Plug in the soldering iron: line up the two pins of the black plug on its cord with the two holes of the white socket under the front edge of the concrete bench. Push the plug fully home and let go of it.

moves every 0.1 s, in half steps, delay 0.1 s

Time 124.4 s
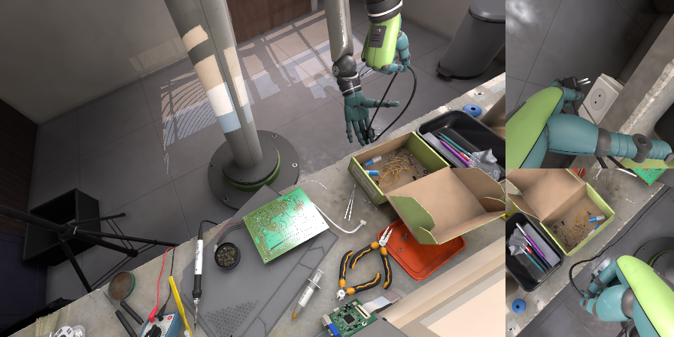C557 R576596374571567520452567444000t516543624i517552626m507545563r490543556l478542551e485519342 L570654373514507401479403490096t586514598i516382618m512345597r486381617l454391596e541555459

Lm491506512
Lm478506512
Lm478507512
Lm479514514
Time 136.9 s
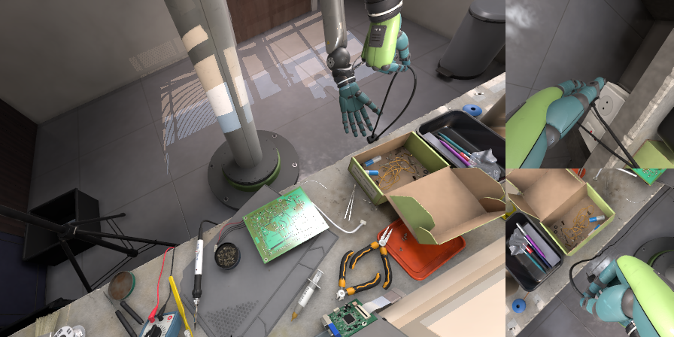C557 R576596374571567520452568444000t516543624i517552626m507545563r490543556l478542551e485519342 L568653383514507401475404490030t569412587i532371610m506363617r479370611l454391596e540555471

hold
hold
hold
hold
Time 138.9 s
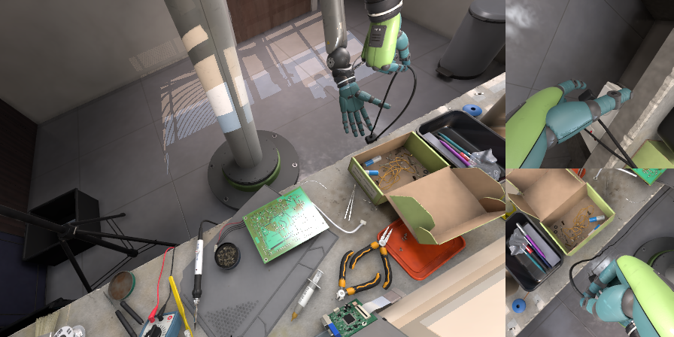C557 R576596374571567520452568444000t516543624i517552626m507545563r490543556l478542551e485519342 L568653383514507401475404490074t589449597i532371610m504348604r479370611l454391596e540555471

Lt501511503m500498498
Lt501508501m500498498
Lt502505500
Lt502507500m500498498
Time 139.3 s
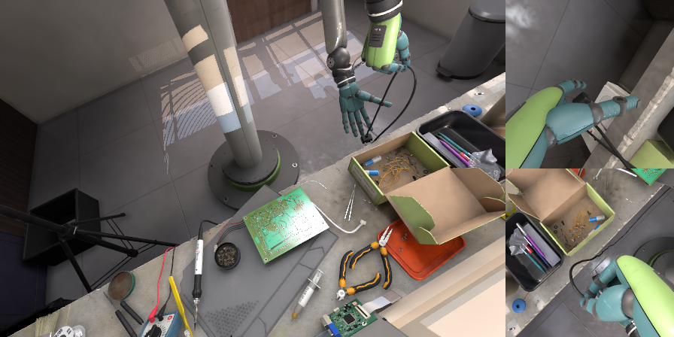C557 R576596374571567520452568444000t516543624i517552626m507545563r490543556l478542551e485519342 L568653383514507401475404490086t591460599i532371610m504346601r479370611l454391596e540555471

Lt502507500
Lt501510501m500498498
Lt500511502
Lt499511502
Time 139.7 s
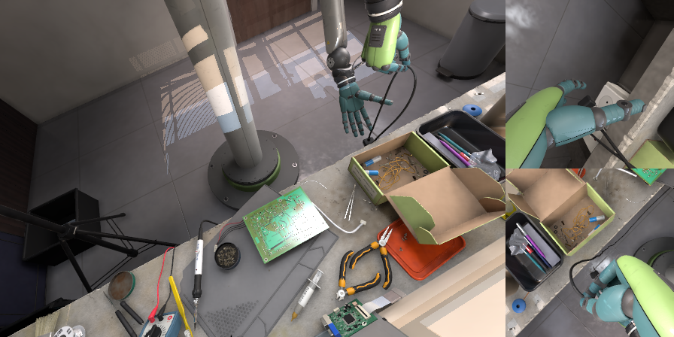C557 R576596374571567520452568444000t516543624i517552626m507545563r490543556l478542551e485519342 L568653383514507401475404490096t593469600i532371610m504344600r479370611l454391596e540555471

Lt499512502
Lt499514501m500501501
Lt498512501
Lt497510501m500501502
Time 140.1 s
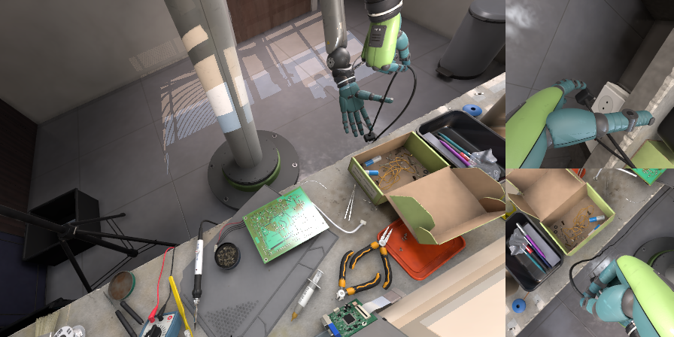C557 R576596374571567520452568444000t516543624i517552626m507545563r490543556l478542551e485519342 L568653383514507401475404490096t591484602i532371610m504344599r479370611l454391596e540555471

Lt498510501m500502502
Lt500511498
Lt500512497m500501500
Lt498510499m500500501
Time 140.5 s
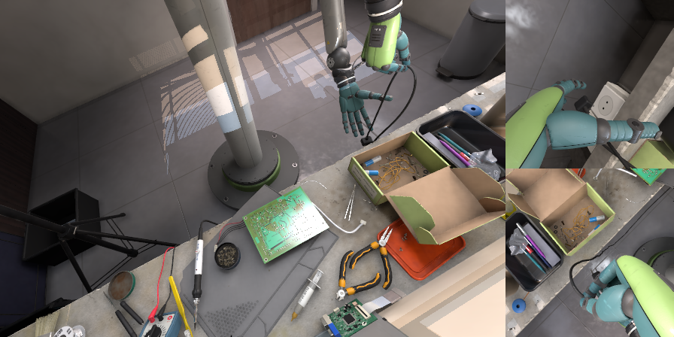C557 R576596374571567520452568444000t516543624i517552626m507545563r490543556l478542551e485519342 L568653383514507401475404490096t589497602i532371610m504347602r479370611l454391596e540555471

Lt498511498
Lt499511497m500501501
Lt499510497m500498498
Lm500498498
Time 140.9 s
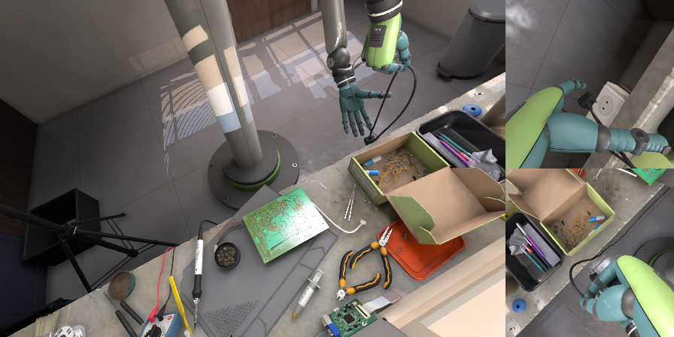C557 R576596374571567520452568444000t516543624i517552626m507545563r490543556l478542551e485519342 L568653383514507401475404490096t587510599i532371610m504348604r479370611l454391596e540555471

Lm500498498
Lm500498498
Lm500498498
hold
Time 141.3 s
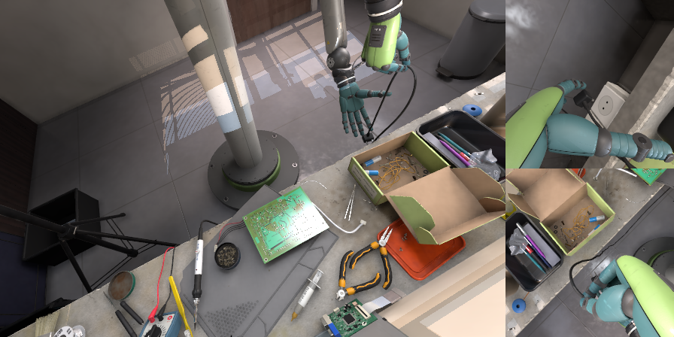C557 R576596374571567520452568444000t516543624i517552626m507545563r490543556l478542551e485519342 L568653383514507401475404490096t586515598i532371610m504345601r479370611l454391596e540555471

Lm500498498
hold
L499500494503500500500
L501498486504500498500m500501500
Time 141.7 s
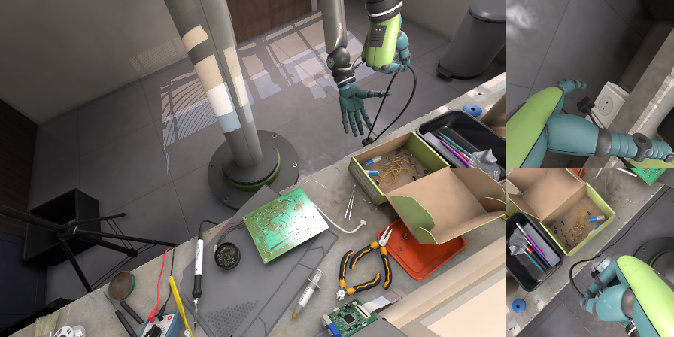C557 R576596374571567520452568444000t516543624i517552626m507545563r490543556l478542551e485519342 L568653383514507401475404490096t586515598i532371610m504343598r479370611l454391596e540555471

L499498482506500499500m500501501
L501500483506502499500m500502503
L501502486506502499500
L503502487507500498500
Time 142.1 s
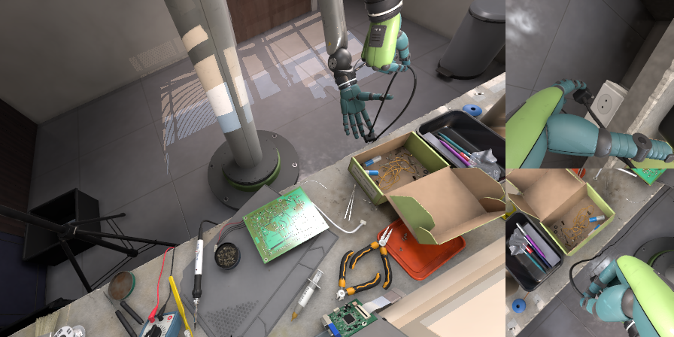C557 R576596374571567520452568444000t516543624i517552626m507545563r490543556l478542551e485519342 L568653380513511401474404486096t586515598i532371610m504344600r479370611l454391596e538556470

L500500490506500499500m500499498
L499500494m500499499
L501500496
L501500496
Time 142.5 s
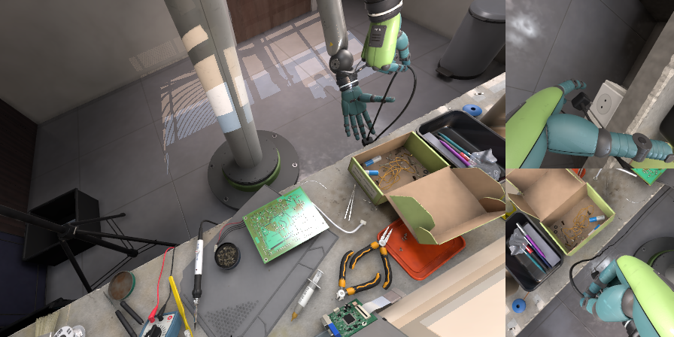C557 R576596374571567520452568444000t516543624i517552626m507545563r490543556l478542551e485519342 L568653378513514402474405483096t586515598i532371610m504346601r479370611l454391596e536557469

hold
L500500497m500499498
L500500497
L501500496
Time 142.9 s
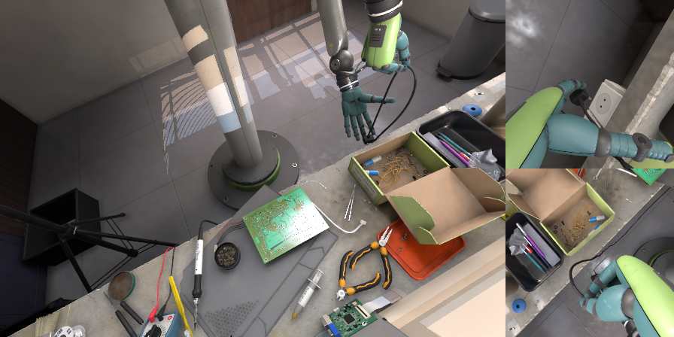C557 R576596374571567520452568444000t516543624i517552626m507545563r490543556l478542551e485519342 L568653377513514402474405483096t586515598i532371610m504345601r479370611l454391596e536557468

L501500496m500499498
L500502497m500499498
L500502497m500499498
L500500497m500499498
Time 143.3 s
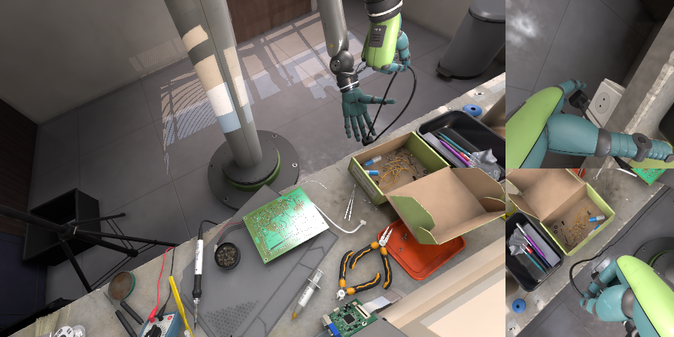C557 R576596374571567520452568444000t516543624i517552626m507545563r490543556l478542551e485519342 L568653376513514402474405483096t586515598i532371610m504348604r479370611l454391596e536557468

L500500497m500499498
L500500497m500499498
L501500496m500499498
Lm500499498
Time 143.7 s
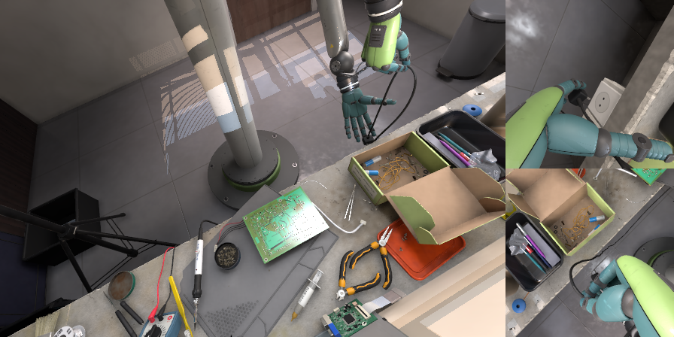C557 R576596374571567520452568444000t516543624i517552626m507545563r490543556l478542551e485519342 L568653376513514402474405483096t586515598i532371610m504350607r479370611l454391596e536557467

L502500497m500499498
L501500496m500498498
L499500494m500498498
L501500496m500499499
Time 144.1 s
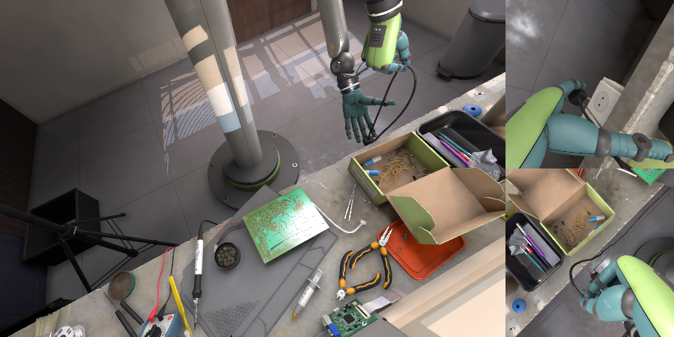C557 R576596374571567520452568444000t516543624i517552626m507545563r490543556l478542551e485519342 L568653375513514402474405483096t586515598i532371610m504351608r479370611l454391596e536557466

L501500496m500499499
L501500496m500499499
L501500496
L501500496m500499499
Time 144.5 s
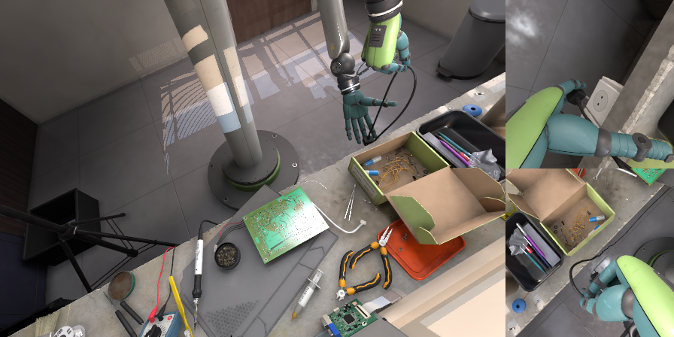C557 R576596374571567520452568444000t516543624i517552626m507545563r490543556l478542551e485519342 L569653374513514402474405483096t586515598i532371610m504350606r479370611l454391596e536557465

L501500496m500499499
L500500497
L500502497m500499499
Lm500499499
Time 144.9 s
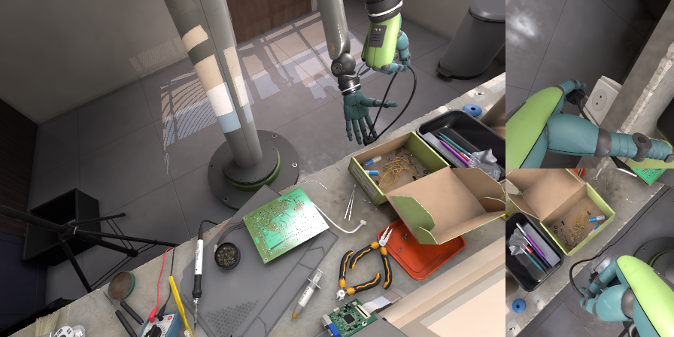C557 R576596374571567520452568444000t516543624i517552626m507545563r490543556l478542551e485519342 L569653373513514402474405483096t586515598i532371610m504349605r479370611l454391596e536557464

hold
Lm500499499
Lm500499499
hold
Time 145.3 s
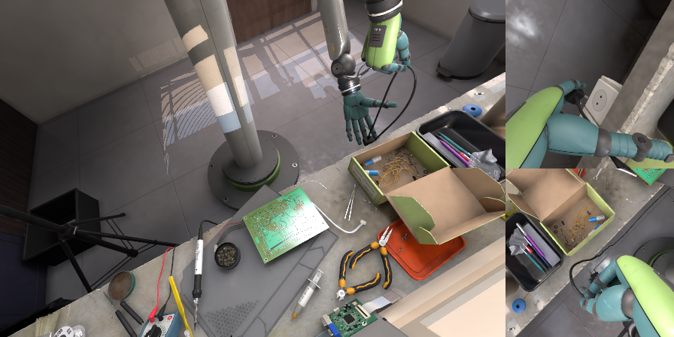C557 R576596374571567520452568444000t516543624i517552626m507545563r490543556l478542551e485519342 L569654373513514402474405483096t586515598i532371610m504348604r479370611l454391596e536557464

Lm500499499
Li497501501m500499499
hold
Lm500499499
Li497501501m500499499
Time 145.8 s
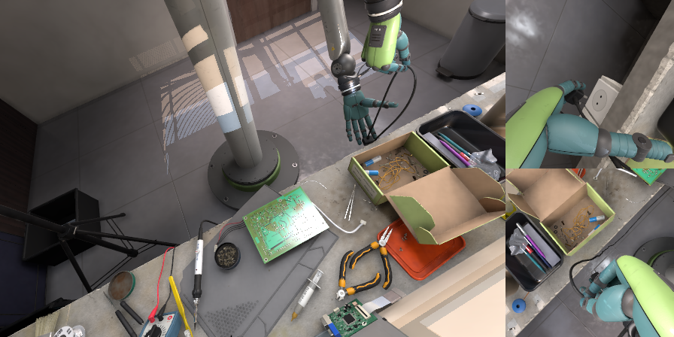C557 R576596374571567520452568444000t516543624i517552626m507545563r490543556l478542551e485519342 L569654373513514402474405483096t586515598i530372611m504347603r479370611l454391596e536557464

hold
Li497501501m500499499
Li497501501
Lm500499499
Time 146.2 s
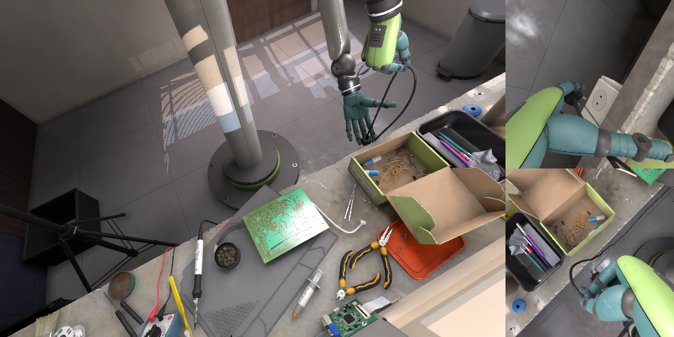C557 R576596374571567520452568444000t516543624i517552626m507545563r490543556l478542551e485519342 L569654373513514402474405483096t586515598i527373612m504346602r479370611l454391596e536557464

Li497501501m500499499
hold
Li497501501m500499499
Lm500499499
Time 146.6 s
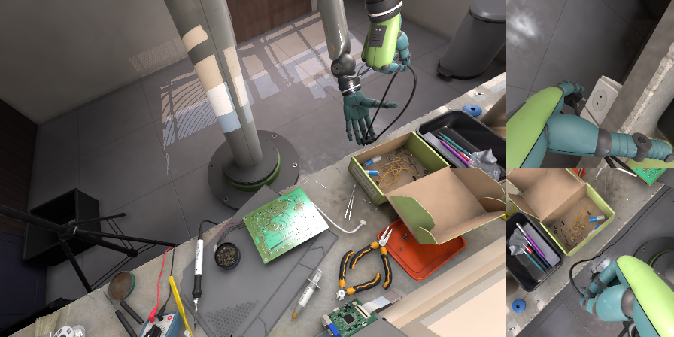C557 R576596374571567520452568444000t516543624i517552626m507545563r490543556l478542551e485519342 L569654373513514402474405483096t586515598i525374613m504345601r478370611l454391596e536557464

Li497501501
Li498501501m500499498
hold
Li498498499
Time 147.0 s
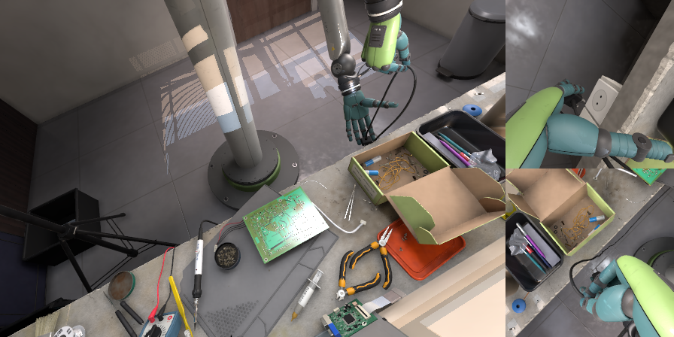C557 R576596374571567520452568444000t516543624i517552626m507545563r490543556l478542551e485519342 L569653373513514402474405483096t586515598i524375614m504344600r478370611l454391596e536557464

Li499497498m500499498
Li499497498m500499498
Lm500499498
Lm500499498
